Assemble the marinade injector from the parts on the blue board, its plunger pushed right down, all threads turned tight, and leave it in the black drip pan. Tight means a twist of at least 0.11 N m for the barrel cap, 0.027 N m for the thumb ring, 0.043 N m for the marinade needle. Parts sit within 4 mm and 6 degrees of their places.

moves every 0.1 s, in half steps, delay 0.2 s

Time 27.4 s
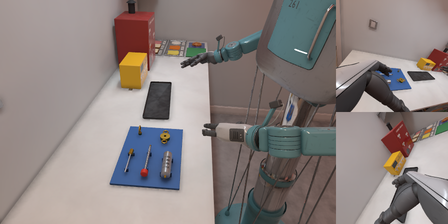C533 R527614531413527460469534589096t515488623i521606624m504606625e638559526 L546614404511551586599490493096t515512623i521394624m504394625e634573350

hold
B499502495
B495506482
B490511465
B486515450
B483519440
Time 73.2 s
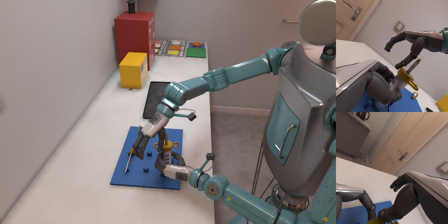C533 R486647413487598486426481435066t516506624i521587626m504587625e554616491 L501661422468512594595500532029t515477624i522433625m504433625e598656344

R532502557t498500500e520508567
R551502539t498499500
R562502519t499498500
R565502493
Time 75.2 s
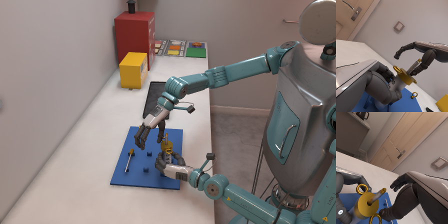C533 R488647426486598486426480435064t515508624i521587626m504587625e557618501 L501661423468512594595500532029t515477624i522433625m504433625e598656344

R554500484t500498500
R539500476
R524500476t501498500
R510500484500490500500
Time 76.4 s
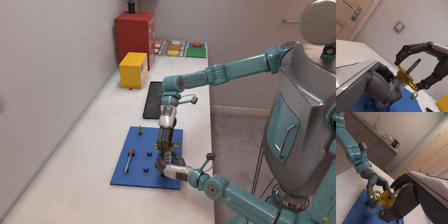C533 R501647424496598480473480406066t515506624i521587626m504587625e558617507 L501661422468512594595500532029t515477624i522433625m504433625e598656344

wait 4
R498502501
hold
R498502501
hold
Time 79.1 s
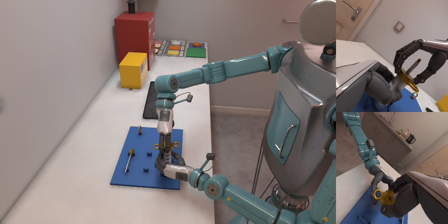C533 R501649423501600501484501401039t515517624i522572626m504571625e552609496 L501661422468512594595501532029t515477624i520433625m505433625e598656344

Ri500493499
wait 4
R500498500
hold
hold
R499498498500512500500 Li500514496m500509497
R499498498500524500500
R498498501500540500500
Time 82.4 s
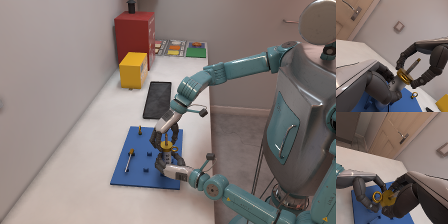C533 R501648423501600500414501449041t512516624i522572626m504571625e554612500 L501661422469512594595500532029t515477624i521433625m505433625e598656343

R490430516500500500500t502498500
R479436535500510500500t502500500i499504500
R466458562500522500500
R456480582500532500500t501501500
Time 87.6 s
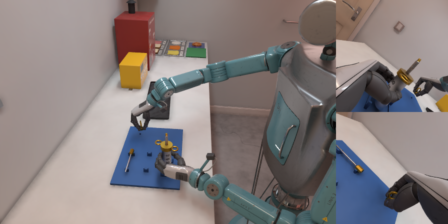C533 R474663473500600500400500499006t515533625i521553626m504556625e560614513 L501661422468512594595500532029t515477624i521433625m505433625e598657344

R534414438500476500500
R534414438499476498500
R533414436499474498500
R535416435499474498500
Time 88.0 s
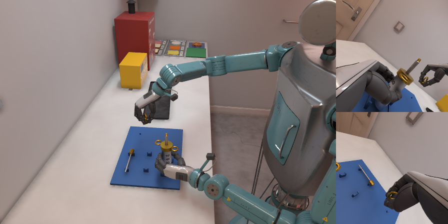C533 R481645460500600500402500481006t515533625i521553626m504556625e557607514 L501661422468512594595500532029t515477624i521433625m505433625e598657344

R536428433499474498500
R536442431499474498500
R539464428499472498500
R540482425499470498500e487486471
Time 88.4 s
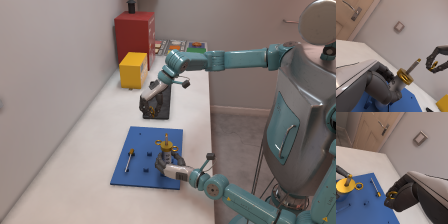C533 R488631447501600500406501465006t515533625i521553626m504556625e555602512 L501661422468512594595500532029t515477624i521433625m505433625e598657344

R540496425500470500500
R539502428500472500500
R532508440499478498500
R521512458500484500500
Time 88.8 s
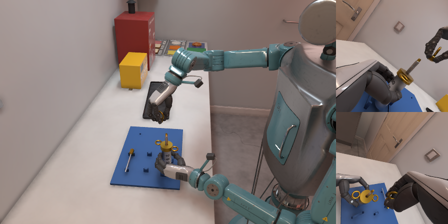C533 R497627431501600501416501446006t515533625i521553626m504556625e552600505 L501661422468512594595500532029t515477624i521433625m505433625e598656344

R510512478500492500500
R504510493
hold
R500504500t503515496i499488496
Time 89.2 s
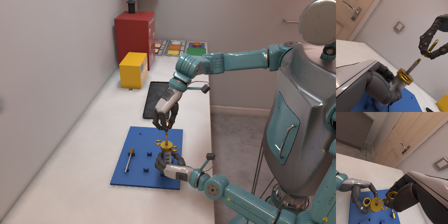C533 R501629423501600501422501438006t515533625i521553626m504556625e551601501 L501661422468512594595500532029t515477624i521433625m505433625e598656344

hold
R500500500
R498500501498500501500
R498502501494500500500 Lt500479495i500514496m499510496
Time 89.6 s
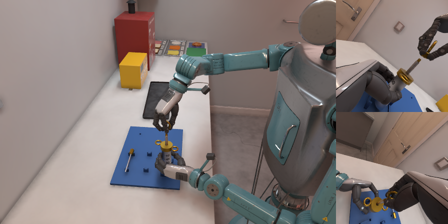C533 R501630423501600501422501438006t515533625i522553626m504556625e551602501 L501661422468512594595500532029t515477624i521433625m505433625e598656344

R500504500487500500500
R499504498485500500500
R498504499486500502500
hold
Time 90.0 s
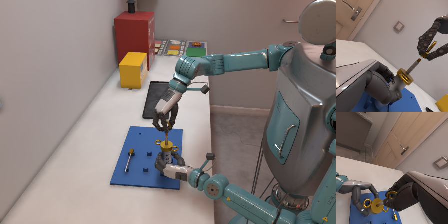C533 R501630423501600493422497438006t515533625i522552626m504556625e552604503 L501661422468512594595500532029t515478625i522434625m504433625e598656344

R500502500496500501500
hold
hold
hold
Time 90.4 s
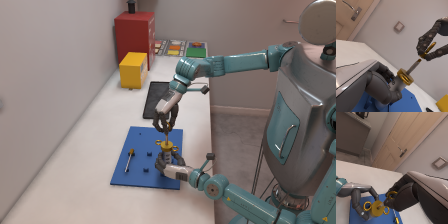C533 R501631423500599489422493438006t515533625i522552626m504556625e553606504 L501661422468512594595500532029t515478625i522434625m504433625e598656344

R500502500
R502506499
R502510499
R500510500
R500510500t504515495i498489495
R500512500
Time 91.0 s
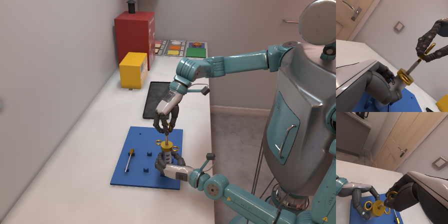C533 R501632423500599489422493438006t515533625i522552626m504556625e554607504 L501661422468512594595500532029t515478625i522434625m504433625e598656344

R500510500
R500508500t502511497i499492497m500497499
R498508501t501512496i499490496
R498500501t501514496i499489496m500496499 L500500500500500500500
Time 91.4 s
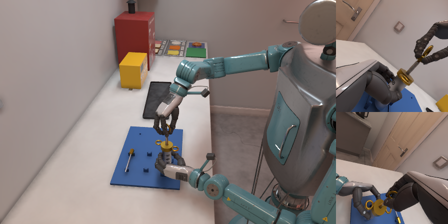C533 R502633423500599489422493438006t517534625i521553626m504555625e554608504 L501661422468512594595500532029t515478625i522434625m504433625e598656344

hold
Rm501495498
Rt500512496
hold
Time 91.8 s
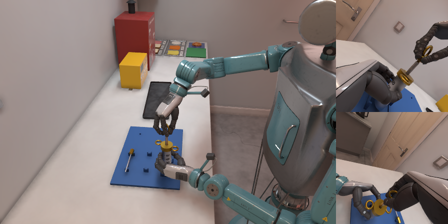C533 R501634423500599489422493438004t517535625i521551626m504556625e554608504 L501661422468512594595500532029t515478625i522434625m504433625e598656344

R500500500
R500500500500504500500t499509497i499494497m500496498 Lt500477494m500508497
R500500500500518500500
R500500500500534500500
R498500501500554500500i499494498
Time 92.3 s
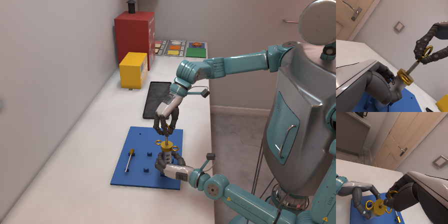C533 R501634423500599489420493440005t517534625i521551625m504556625e554608504 L501661422468512594595500532029t515478625i522434625m503433625e598656344

R498500501500566500500
R498500499500572500500
R499500498500568500500t499512497i499492497m501495498
R500500500500552500500t499513496i499491497
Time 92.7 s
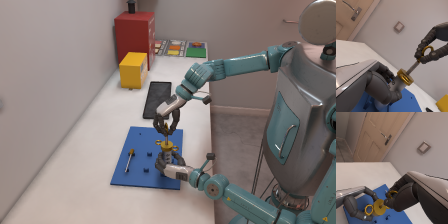C533 R501634423496599490403494477005t516534624i521552626m504556625e553608500 L501661422468512594595500532029t515478625i522434625m503433625e598656344

R498500501500534500500t500514496
Rt500510497i500494498
R500502500502504499500
hold
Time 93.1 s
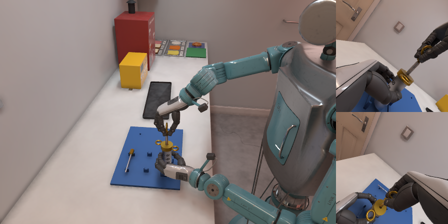C533 R501633423493599492401494511005t516534625i521551626m504556625e552609491 L501661422468512594595500532029t515478625i522434625m503433625e598656344

hold
R498500501501496496500t500506499i499497499m500497499
R498496501502492491500t500501500i500499500m500499500
R498492501502488485500t500499500i500501500m500501500e494480500
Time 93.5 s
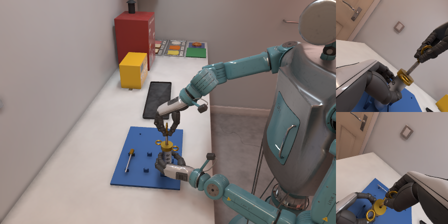C533 R501634423494600493401495510005t516534625i521551626m504556626e551608490 L501661422468512594595501532029t515478625i522434625m503433625e598656344

R496490501502486479500i500501500m500502500
R495486504505484475500t500499500i500505501m500502500
R497486503505482475500t500498499i500505500m500503499
R497486503505482475500t500494499i500513499m500507499
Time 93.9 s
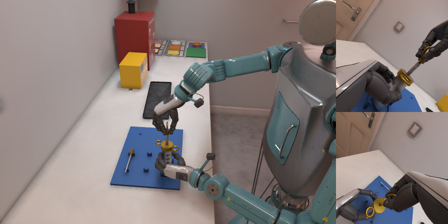C533 R501632423507600495400507502008t516531625i521550626m504558626e550605490 L501661422468512594595501532029t514478625i521434625m503433625e598656344

R497490503504484478500t500489500i501522498m500511500
R498494501502490485500t499486500i500523497m500514500
Rt499491500i500515499
Rt500497500i499505501
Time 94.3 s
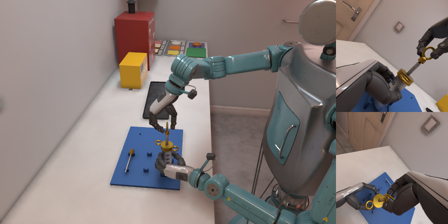C533 R501629424524597500403524490029t516523625i522567625m504567625e549600486 L501661422468512594595501532029t514478625i521434625m503433625e598656344

hold
Rt500501500
Ri500499500
hold
R499502502
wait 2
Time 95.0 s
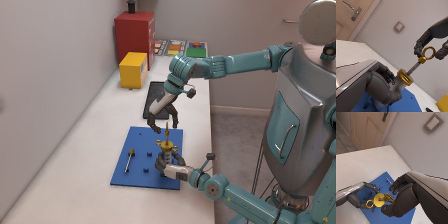C533 R501629424525597500404525490042t515518624i521576625m504575625e549600486 L501661422468512594595500532029t514478625i521434625m503433625e598656344

hold
R495500489501486502500
R489500478499474502500
R487500471499468502500
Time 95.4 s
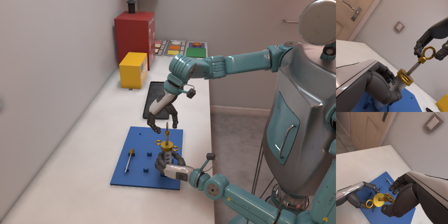C533 R501630424525597501404525489042t515518624i521575625m504575625e549600486 L501661422468512594595501532029t514478625i521434625m503433625e598656344

R484500467501468502500
R477500471501468504500e498476478
R471500480499468504500e497470484
R468500497499468502500e498472494
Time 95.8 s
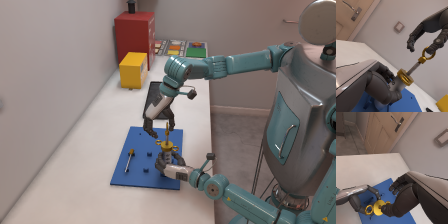C533 R497630418522597506409523467042t515518624i521575625m504575625e549598482 L501661422468512594595501532029t514478625i521434625m503433625e598656344

R472502512498468501500e497478503 Lt502477494i499514495m501508497
R485502525500468500500e500490521
R498500530501468502500
R519502528501468502500
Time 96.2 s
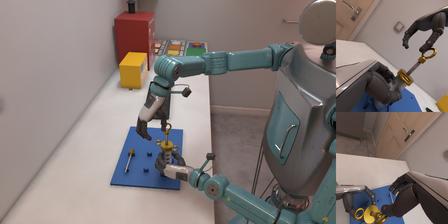C533 R491630419519598511419522446042t515518625i521575625m504575625e548592480 L501661422468511594595500532029t515478625i521434625m504433625e598656344

R532502522500470500500
R536502510500482500500
R537502497
R532502482
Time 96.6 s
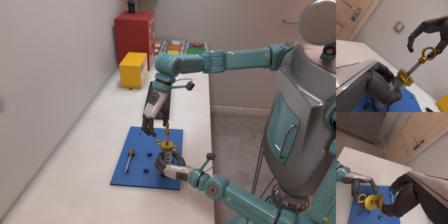C533 R495630424515598515432521429042t515519624i521575625m504575625e548594487 L501661422468512594595501532029t515478625i521434625m504433625e598656344

R524500470
R507500462
R493498462
R477498471
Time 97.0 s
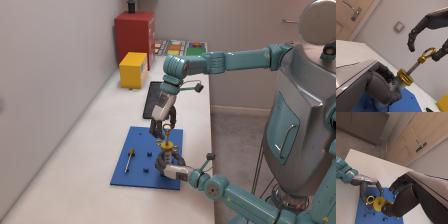C533 R502630420515598515433521429042t515518624i521575625m504575625e549596489 L501661422468512594595501532029t515478625i521434625m504433625e598656344

R468500483e498476465
R462500499e498470478
R463500515e498472492
R475500528e497480511
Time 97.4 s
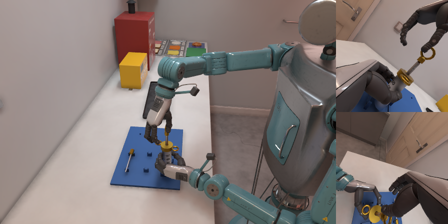C533 R496630414515598515433522429042t515518625i521575625m504575625e548593481 L501661422468512594595500532029t515478625i521434625m504433625e598656344

R488500537t500500499e498492530
R505502538
R520504532
R531502520
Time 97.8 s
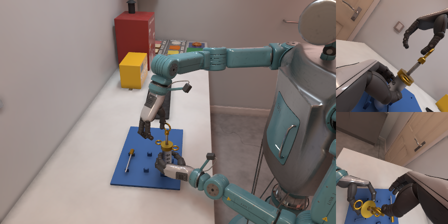C533 R493630421515598515433521429041t515519624i521575625m504575625e548589485 L501661423468512594595501532029t515478625i521434625m504433625e598656344

R537500506
R536500487t500499501
R527502473
R514502464
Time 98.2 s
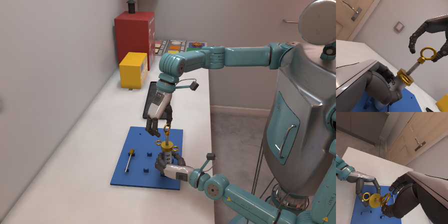C533 R500630423515598515433521429042t515518624i521575625m504575625e548591492 L501661422468512594595501532029t515478625i521434625m504433625e598656344

R499500463 Lt501477494i499513496m500507498
R482498468
R470498476
R462500493t500501500
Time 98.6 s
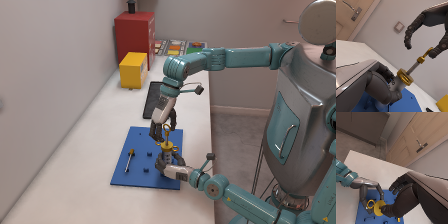C533 R501630416515598515433521429043t515517625i521575625m504575625e548591487 L501661422468512594595501532029t515478625i521434625m504433625e598656344

R463500509t500502500e498482480
R470500526e499480504
R481500535e498486521
R499502538e499500538
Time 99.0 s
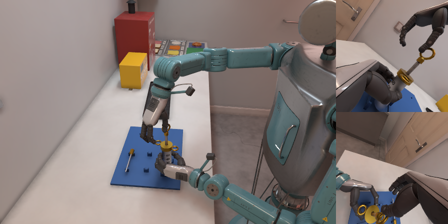C533 R493630416515598515433521429042t515518625i521575625m504575625e548588480 L501661422468511594595500532029t515478625i521434625m504433625e598656344

R514502533
R528502525
R535502512
R532502497t500499500
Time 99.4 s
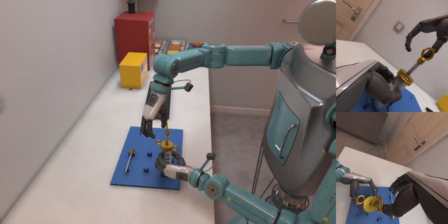C533 R494631423515598515433521429041t515519625i521575625m504575625e548587487 L501661422468512594595501532029t515478625i521434625m504433625e598656344

R527500486 L498502501
R518500484
R509502489500496500500t500499500
R505504496494482502500
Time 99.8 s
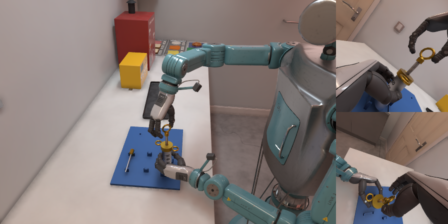C533 R500631422515598515433521429042t515519625i521575625m504575625e548588492 L501661422468512594595501532029t515478625i521434625m504433625e598656344

R504508505487464506500
R504512513480444510500
R505514515475432514500
R502514514477438513500
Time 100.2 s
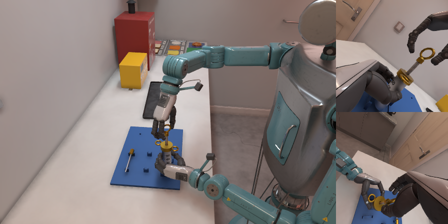C533 R502632422509599511447515416043t515518625i521575625m504575625e549591495 L501661422468511594595501532029t515478625i521434625m504433625e598656344

R501512510482452510500
R500506506491474505500
R501502502
R500500500500498500500
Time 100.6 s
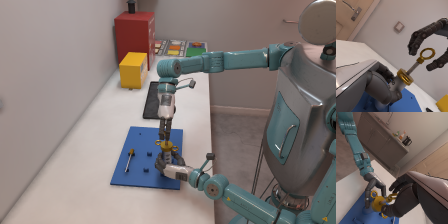C533 R502635424499600497485497401043t515518625i521575625m504575625e551600501 L501661422468512594595501532029t515478625i521434625m504433625e598656344

hold
hold
R500500500500496500500t500503500i500498500m500498500
R500500500500490500500t500506500i500495500m500495500 Lt500477494
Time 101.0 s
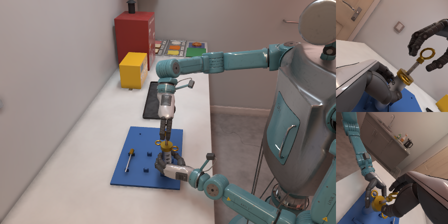C533 R502635424499600497486497401043t515518625i521575625m504575625e551600501 L501661422468511594595501532029t515478625i521434625m504433625e598656344

R500500500502482499500
R498500501502476499500t500505500i500495500m500495500
R498500499502476499500t500505500i500495500m500495500
R499500498502476499500t500505500i500495500m500495500
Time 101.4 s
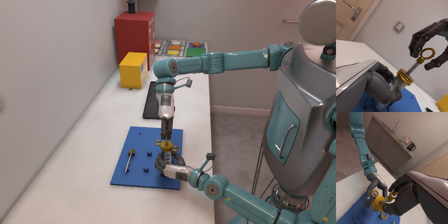C533 R502635424499600498496498400033t515523625i521571625m504571625e550600499 L501661422468511594595501532029t515478625i521434625m504433625e598656344

R500500500501474498500t500505500i500495500m500495500
R498500501501476498500t500505500i500495500m500495500
R500500500502482499500t500505500i500495500m500495500
R500500500500488500500t500505500i500495500m500495500
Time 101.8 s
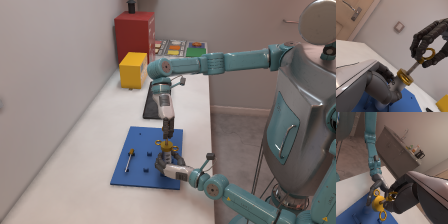C533 R502635424501600498516498401019t515530625i521564625m504563625e549598491 L501661422468511594595501532029t515478625i521434625m504433625e598656344

R498500501500494500500t500505500i500495500m500495500
Rt500505500i500495500m500495500
Rt500500499i500495500m500499500
Rt500505498i500498499m500499499
